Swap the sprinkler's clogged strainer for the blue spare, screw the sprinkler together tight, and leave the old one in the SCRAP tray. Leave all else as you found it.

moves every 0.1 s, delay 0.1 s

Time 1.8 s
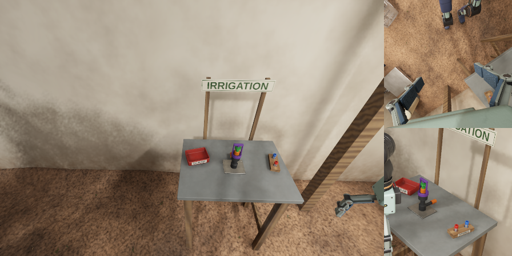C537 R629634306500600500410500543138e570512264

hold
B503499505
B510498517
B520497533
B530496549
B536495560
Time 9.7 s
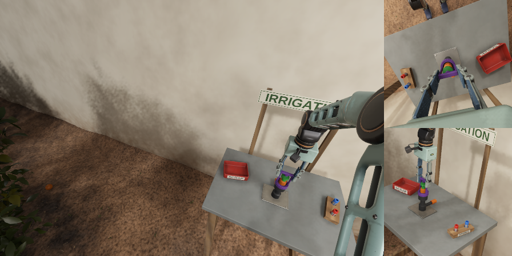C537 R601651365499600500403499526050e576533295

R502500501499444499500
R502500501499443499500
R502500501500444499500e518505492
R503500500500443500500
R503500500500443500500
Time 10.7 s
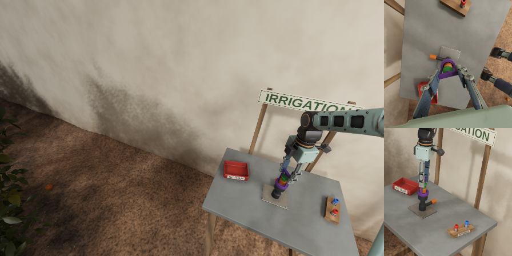C537 R601651365499600501530501405050e594538287

R503501499499445499500
R503501499499452499500
R503501499499464499500
R503501499499480499500
hold
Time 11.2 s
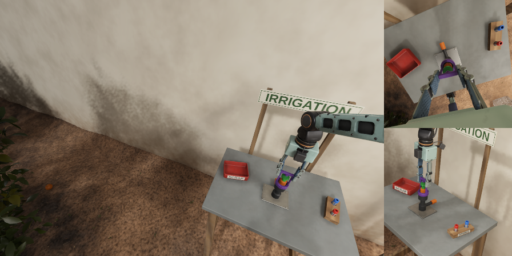C537 R601651365499600501592502460050e599542285

hold
R503501499499500498511
hold
R503501499499501499500
hold
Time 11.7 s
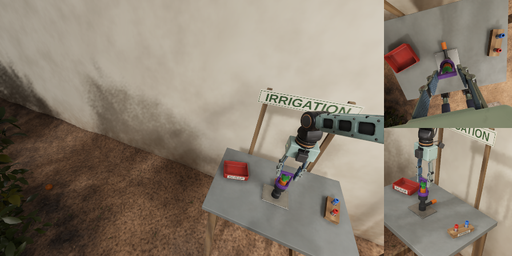C537 R601651365500600501593500462061e599542285

R499501500499504500500
R499501500500520500500
R499500500500539500500
R499499499501551500500e489492504
R499499500501556500500
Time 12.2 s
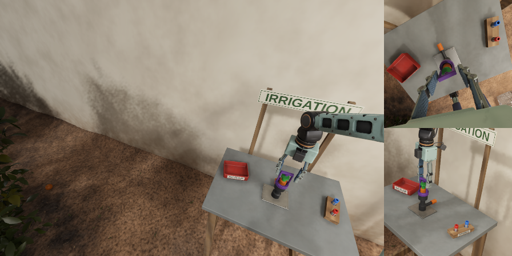C537 R601651365500600500571500429061e595540287

R500500499500558500500
R500500501500557500500
R500500500501558500500
R500500500501559499500
R499500500500558500500
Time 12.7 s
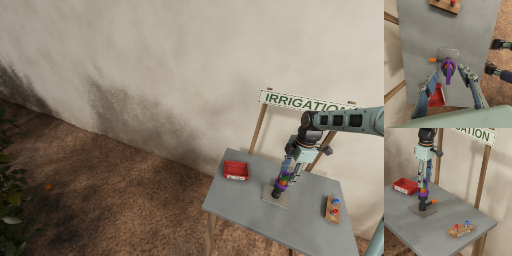C537 R601651365500600500470500405061e587535290

R499499501500557500500
R500499500501557500500
R500500500501558500500
R500500500500557500500
R499500500500558500500
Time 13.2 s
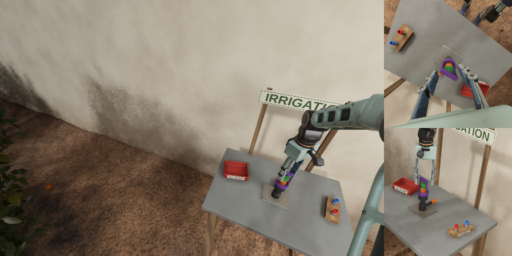C537 R601651365500600500402500482061e578533294

R499500500500558500500
R499500500500558500500
R500500500500558500500
R500500500500558500500
R500500500501558500500
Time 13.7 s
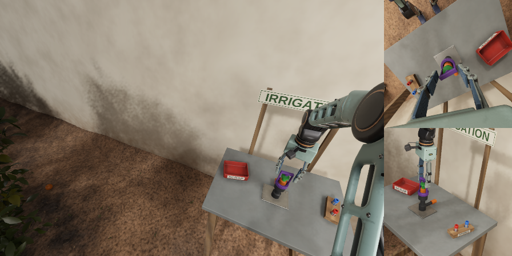C537 R601651365500600500438500578061e570532298

R499500500500558499500
R499500500500557500500
R500500500500558500500
R500500499500558500500
R499500500500557500500
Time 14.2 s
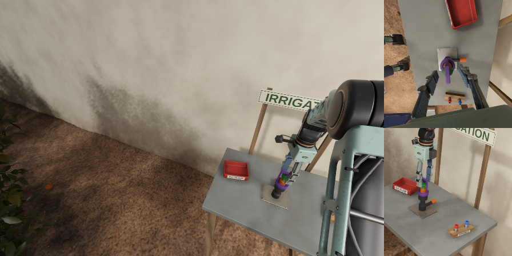C537 R601651365500600500541500591061e561533302

R499500500500557500500
R500500501500559500500
R500500500500557500500
R500501500500555500500
R500501500500548499500
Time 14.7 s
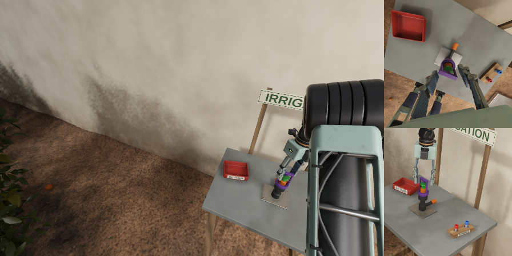C537 R601651365499600500600501507061e553535306

R500500500500538499500e492503504
R499500500500522500500
R500500500500507500477
hold
hold
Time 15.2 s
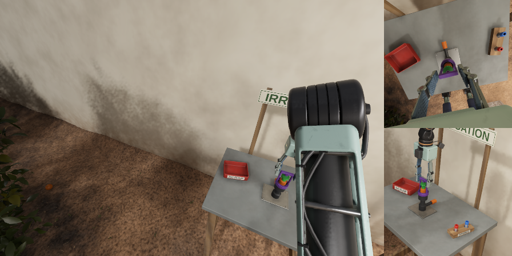C537 R601651365500600500592500461059e550536308

hold
hold
hold
hold
hold
R499500500500480500500
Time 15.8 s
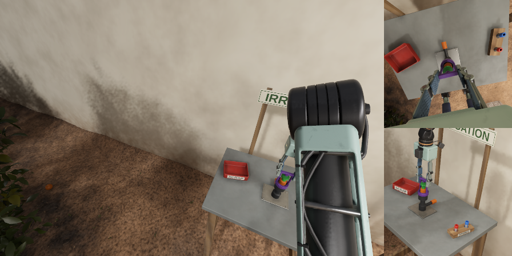C537 R601651365500600500592500462050e550536308

R499500500500459500500
R499500500500447500500
R500500500500443500500
R500500500499442500500
R500499500499442500500
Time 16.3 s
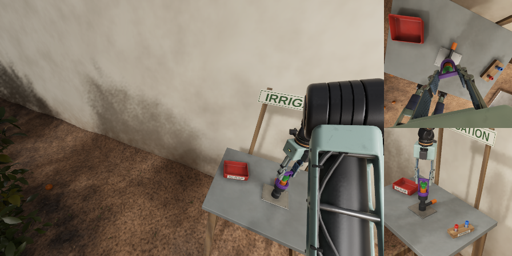C537 R601651365500600500591500542050e557533304

R500499500500441500500
R500499500500442500500
R500499500500442500500
R500499500499441500500
R501499501499442500500
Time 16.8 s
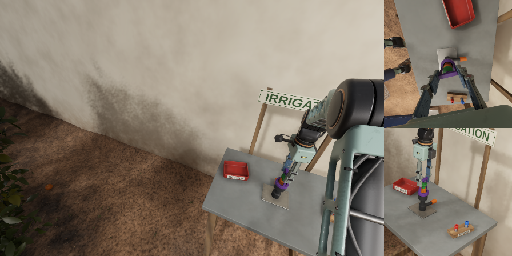C537 R601650365500600500504500600050e565532300

R501499501499442500500
R501499501499442500500
R500499501499442500500
R500499501499442499500
R500499501499442499500
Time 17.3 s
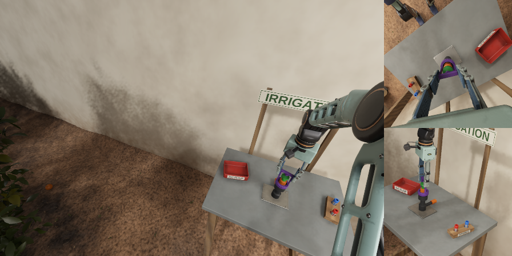C537 R601650365499600501413499550050e574532295

R500499501499442499500e517503493
R500499501499442499500
R500499501499442499500
R500499501500442499500
R499499501500442500500
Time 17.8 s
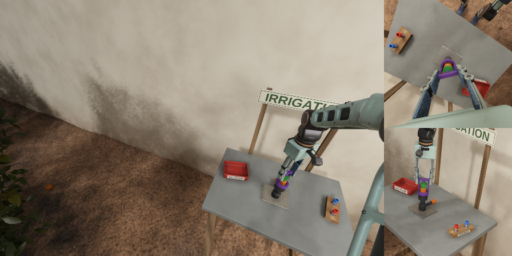C537 R601650365500600500416499446050e583534292

R499499501500442500500
R499499501500442500500
R499499501499442500500
R499499501499441500500
R499498500499441500500
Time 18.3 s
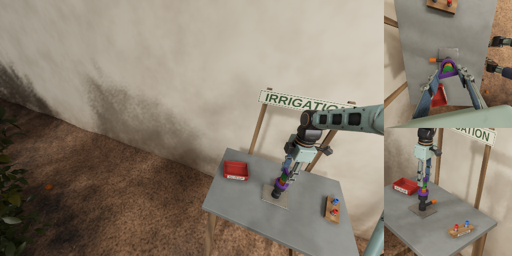C537 R600650365500600500509500400050e591537288

R499497500499441500500
R499497500498444500500e517511494
R499496500498452500500
R499496500498462500500
R499496500499479499500
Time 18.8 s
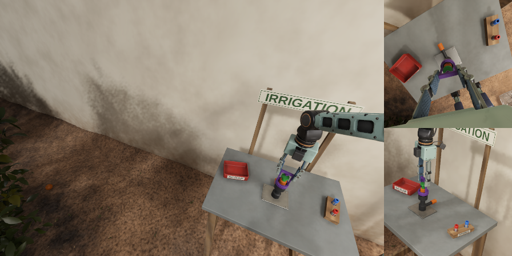C537 R600650365499600501589501454050e599542285

R499496500500493499500
hold
hold
R499496500500500499511
hold
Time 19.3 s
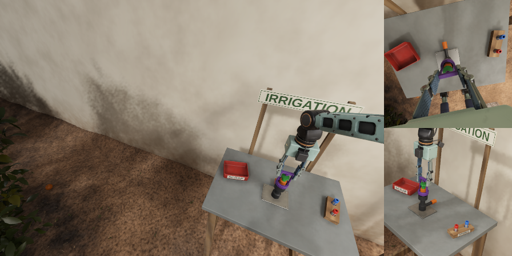C537 R600650365499600500594501465050e599542284

hold
hold
R501502499499504500500
R500501499500521500500
R500500499500539500500
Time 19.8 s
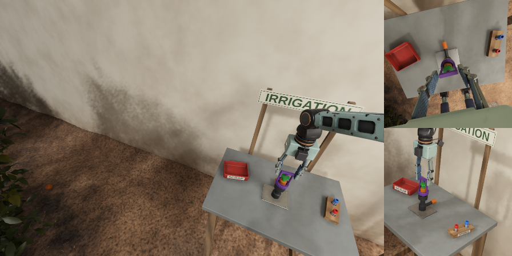C537 R600649365500600500592500460061e598541285

R500500499500551500500
R501500500501556500500
R501501500501557500500
R500500500501557500500
R500500500500557499500
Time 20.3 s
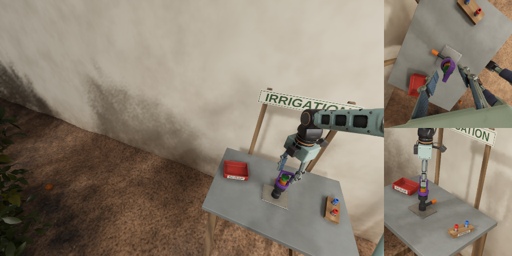C537 R600649365500600500518500402061e590536288

R500500500500559500500
R500500501501558500500
R500500500501557500500
R499500500500557500500
R500500500500558500500
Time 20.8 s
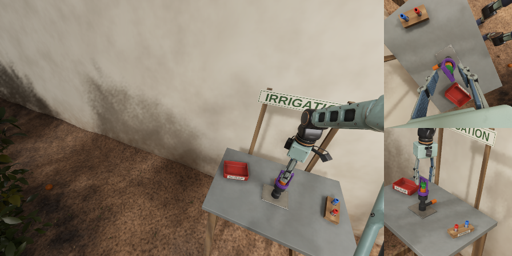C537 R601649365500600500421500439061e581533292

R500500500500558500500
R500501499500558500500
R500500500501558500500
R500500500501557500500
R500500500500558500500
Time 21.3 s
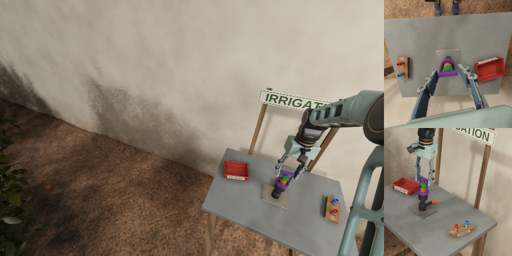C537 R601649365500600500409500542061e573531296

R500501500500558500500
R500501500500557500500
R500500500500558500500
R500500500500558500500e488501506
R500501500500557500500
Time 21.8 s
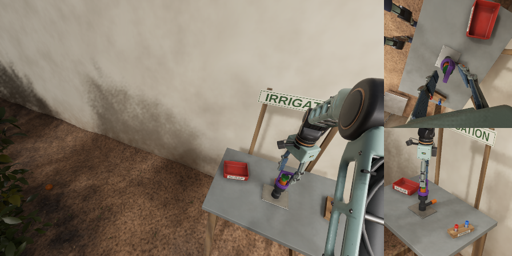C537 R601650365500600500495500600061e565532300

R500501500500558500500
R499500500500558500500
R500500500500558500500
R500501500500559500500
R500501500500558500500
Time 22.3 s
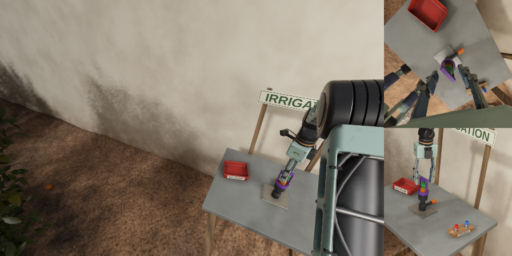C537 R601650365500600500586500551061e557533304

R500501500500556500500
R500500500500548499500
R500500500500537499500
R500500500500521500500
R501500500500507500477
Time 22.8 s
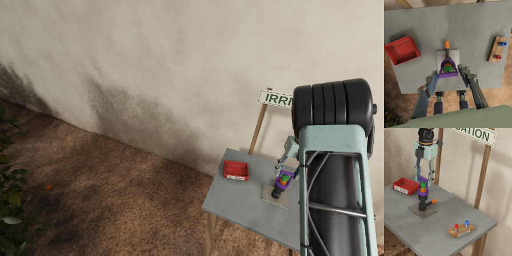C537 R601650365500600500594500467061e551535307

R500500500
hold
hold
hold
hold
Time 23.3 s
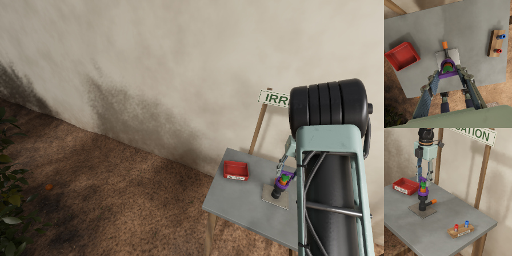C537 R601650365500600500594500465050e551536307

hold
hold
R500500500500479500500
R500500500500458500500
R500500500499448500500
R500500500499444500500
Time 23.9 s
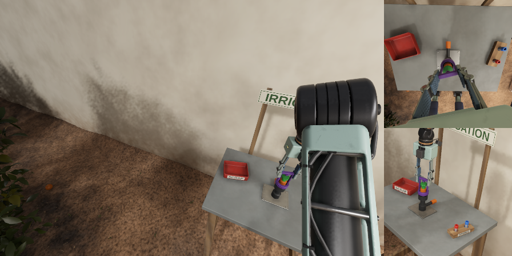C537 R601650365500600500600500504050e554534305

R500500500500442500500
R500499500500442500500
R500499500500442500500
R500499500500441500500
R500499500500442500500
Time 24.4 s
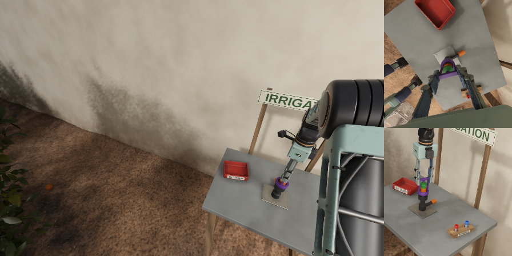C537 R601650365500600500543500590050e562532301

R500499500500441500500
R500499501499442500500
R500499501499443500500
R500499501499443500500e518501492
R500499501499441500500
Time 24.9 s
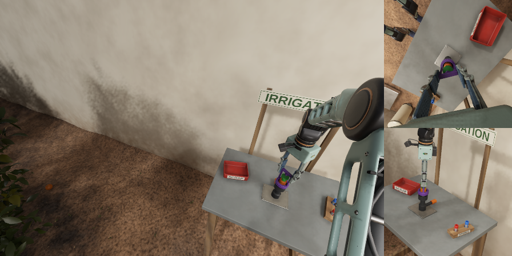C537 R601650365500600500440499580050e571531297

R500499501499441499500
R500499501499441499500
R500499501499442499500
R500499501499442499500
R500499501500442499500
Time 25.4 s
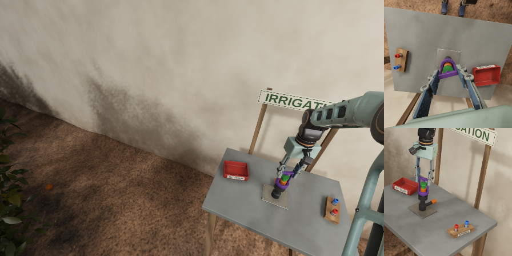C537 R601650365499600500401499483050e580533293

R500499501500442499500
R500499501500442500500
R500499501500441500500
R499499501500442500500
R499499501499442500500
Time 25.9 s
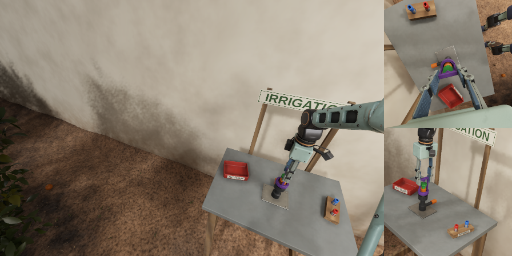C537 R601649365500600500470500405050e588535289

R499499500499442500500e518509493
R499498500499442500500
R499497500499442500500
R499497500498444500500
R499496500498451500500
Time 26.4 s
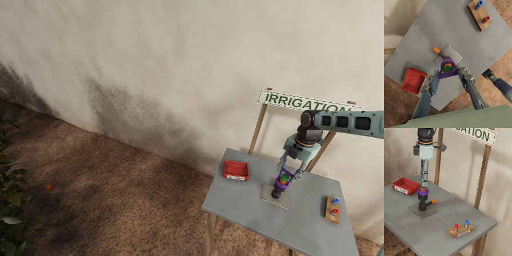C537 R600649365500600501570501429050e597540285

R499496500498462499500
R499496500499479499500
R500497500499493499500
R500501500
hold
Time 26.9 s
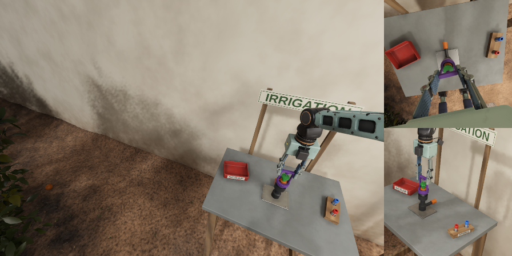C537 R600648365500600500595500469050e599542285

hold
hold
R500500499
R499500499
R499500499
hold
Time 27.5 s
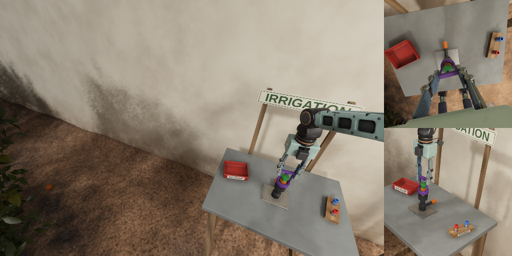C537 R600648365500600500595500468050e598541285

hold
R500486500
R500472500
R500460499
R498458497500501500500
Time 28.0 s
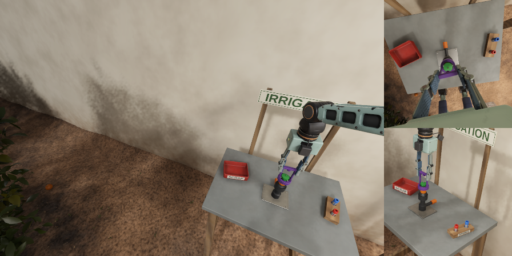C537 R600638365500600500595500468050e596537282

R492468493500504500500
R484484488500507501500
R474503482500510500500
R468516477500513500500
R469531477500513500500e493493496
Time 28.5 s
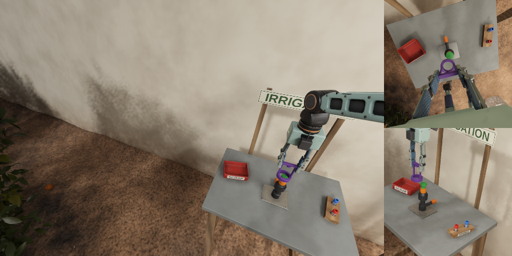C537 R589632357501600501589500454050e590527276

R476543482500510501500
R483552488500507501500
R490553493500505500500
R494554496
R498553499
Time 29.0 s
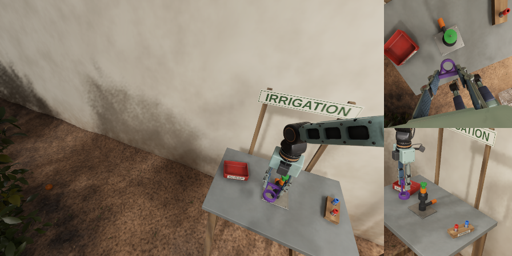C537 R581659351500600500582500443050e592533283

R499544500
R500532500
R500522500
R500514500
R501507500
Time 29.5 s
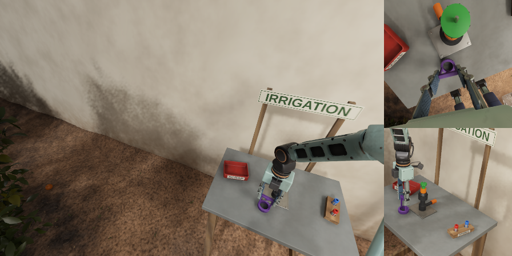C537 R581675351500600500583500444050e594542291

hold
hold
hold
hold
R500504500499501500514
hold
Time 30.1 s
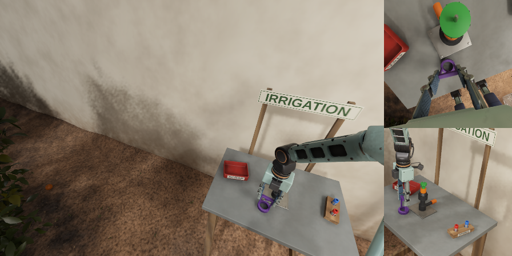C537 R581675351500600500583501444050e594542291

R500502500500500499500
hold
R500493500
R500483501
R501470500
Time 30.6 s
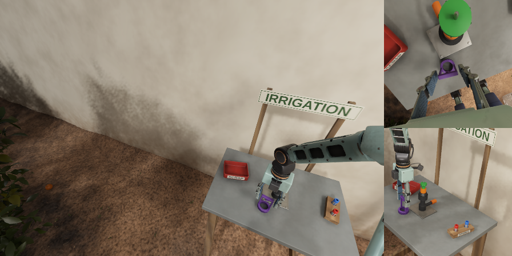C537 R581674350500600500582500443064e593540289

R501459499
R503453502500501500497
R506452505499502501500
R512455509499503501495
R519460514500505500500
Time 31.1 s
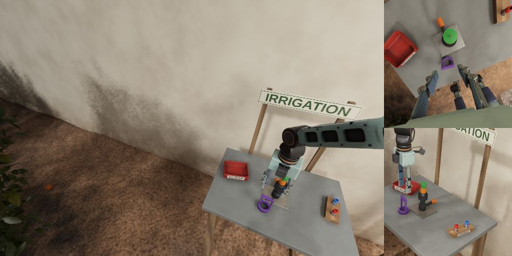C537 R583651352500600500581500442060e590530279

R525467519500507500493
R530479523499508500500
R531491522499508500495
R524502518500506500500
R515509511501504500500
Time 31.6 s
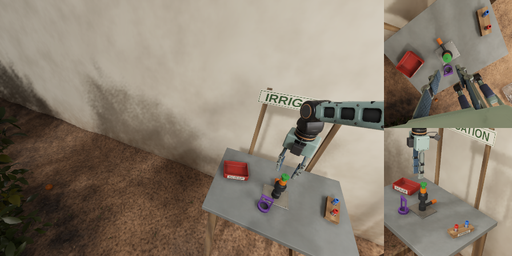C537 R597639362500600499573500432046e593534282

R507514505
R503513502
hold
R500501500
hold
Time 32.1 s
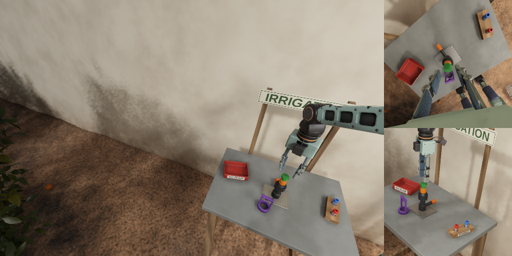C537 R600644365500600500571500430046e594537285

hold
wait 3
R500500501
hold
hold
hold
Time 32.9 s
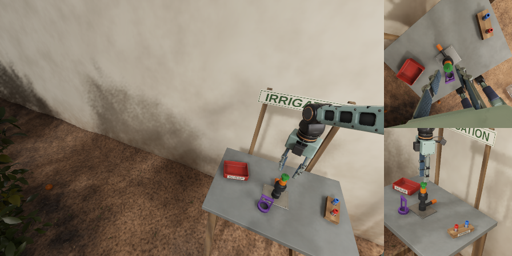C537 R600644365500600500571500430046e594537285

R500511500
R500523501
R500531501
R500532501
R500527500
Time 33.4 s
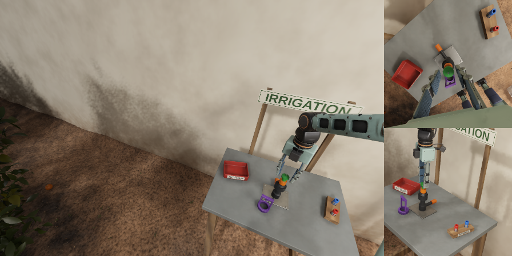C537 R600656365500600500571500430046e596542288

R500521500
R500511500
R500503500
hold
R500500500500500500476
hold
